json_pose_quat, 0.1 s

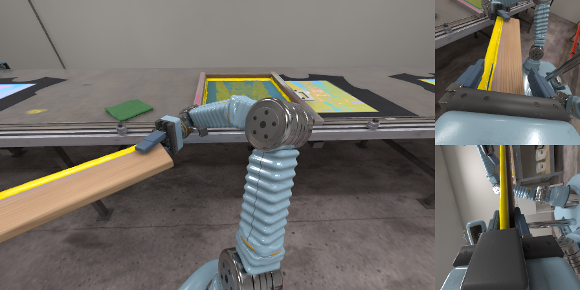R 358 -166 100, -34 94 8, -3 7 -100, 30. L 407 135 150, -21 -88 -43, -97 23 0, 94. Camera 31 -63 363, 53 -58 -62, -73 -68 0
{"right": {"position": [0.358, -0.166, 0.100], "rotation": [0.722, -0.670, -0.117, 0.129], "gripper": 0.030}, "left": {"position": [0.407, 0.135, 0.150], "rotation": [0.419, 0.523, -0.664, 0.332], "gripper": 0.094}}

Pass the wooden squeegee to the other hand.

{"right": {"position": [0.358, -0.166, 0.102], "rotation": [0.732, -0.658, -0.120, 0.127], "gripper": 0.000}, "left": {"position": [0.396, 0.124, 0.131], "rotation": [0.416, 0.533, -0.658, 0.332]}}
